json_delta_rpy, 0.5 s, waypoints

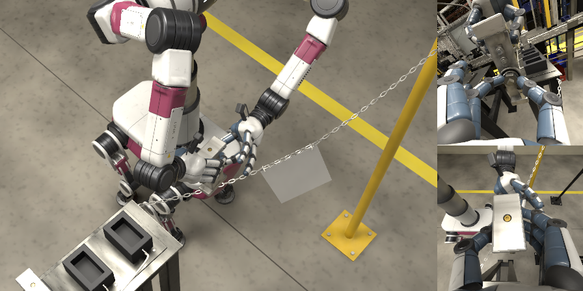R 445 -281 239, 0 80 -60, 100 5 6, 34, tips 0 -28 144, 23 24 146, 0 24 146, -23 25 146. L 445 -226 178, 9 -99 -5, -88 -6 -46, 21, tips 0 21 144, 23 -79 145, 0 -17 145, -23 -79 145. Camera 1008 -914 1552, -36 43 -83, 73 68 4

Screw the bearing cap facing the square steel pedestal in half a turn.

{"right": {"position": {"x": -0.9, "y": -0.2, "z": 1.3}, "rotation": {"roll": -0.3, "pitch": 0.4, "yaw": -0.3}, "grip": 0.16, "thumb": {"thumb_x": 0.0, "thumb_y": 31.4, "thumb_z": -13.2}, "index": {"index_x": 0.0, "index_y": -20.0, "index_z": -6.8}, "middle": {"middle_x": 0.0, "middle_y": -13.4, "middle_z": -4.0}, "ring": {"ring_x": 0.0, "ring_y": -20.2, "ring_z": -7.2}}, "left": {"position": {"x": -0.8, "y": 6.1, "z": 0.9}, "rotation": {"roll": 0.0, "pitch": -0.4, "yaw": 0.1}, "grip": 0.18, "thumb": {"thumb_x": 0.0, "thumb_y": 1.4, "thumb_z": -0.1}, "index": {"index_x": 0.0, "index_y": -0.7, "index_z": -0.5}, "middle": {"middle_x": 0.0, "middle_y": 0.4, "middle_z": -0.6}, "ring": {"ring_x": 0.0, "ring_y": -0.5, "ring_z": -0.3}}}
